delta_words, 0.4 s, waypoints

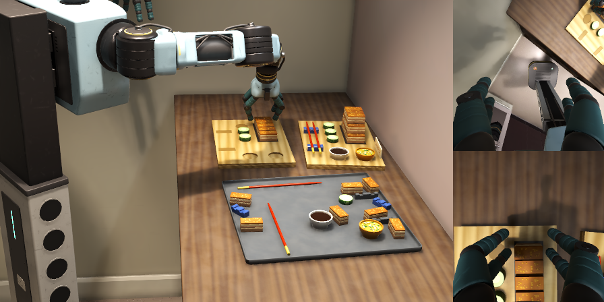R 120 739 1846, -2 94 34, 100 0 8, 59, tips 19 -38 131, 19 37 131, -19 37 131, -19 -37 131. L -265 454 1900, 0 100 0, 65 0 -76, 112, tips 19 66 131, 19 -66 131, -19 -66 131, -19 66 131. Base. Camera 789, 1 43 90, 100 -2 0

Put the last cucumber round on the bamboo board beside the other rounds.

R right 1 up 16 near 2 ccw 1 close 1t500502500i500498500m500498500r500502500 L right 0 tipaway 0 B500500500
